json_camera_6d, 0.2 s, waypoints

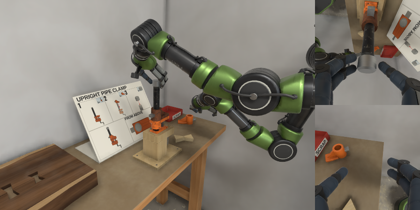R 245 34 1064, 35 37 86, 91 7 -40, 74, tips 0 -46 145, 12 45 147, -12 45 147. L -6 -92 818, 37 58 72, -79 -21 57, 40, tips 0 29 145, 12 -28 147, -12 -28 146. Base. Camera 528, 1 -94 -33
{"right": {"position": [0.245, 0.034, 1.064], "rotation": [0.213, -0.925, 0.314, 0.914, 0.075, -0.399], "gripper": 0.074, "thumb": [0.000, -0.046, 0.145], "index": [0.012, 0.045, 0.147], "middle": [-0.012, 0.045, 0.147]}, "left": {"position": [-0.006, -0.092, 0.818], "rotation": [-0.485, 0.785, -0.386, -0.793, -0.209, 0.572], "gripper": 0.040, "thumb": [0.000, 0.029, 0.145], "index": [0.012, -0.028, 0.147], "middle": [-0.012, -0.028, 0.146]}, "base": [0.000, 0.000, 0.000]}

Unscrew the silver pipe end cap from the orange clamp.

{"right": {"position": [0.245, 0.034, 1.064], "rotation": [0.213, -0.925, 0.314, 0.914, 0.075, -0.400], "gripper": 0.074, "thumb": [0.000, -0.046, 0.146], "index": [0.012, 0.045, 0.147], "middle": [-0.012, 0.045, 0.147]}, "left": {"position": [-0.006, -0.092, 0.818], "rotation": [-0.483, 0.784, -0.389, -0.795, -0.207, 0.570], "gripper": 0.032, "thumb": [0.000, 0.025, 0.145], "index": [0.012, -0.023, 0.147], "middle": [-0.012, -0.024, 0.146]}, "base": [0.000, 0.000, 0.000]}
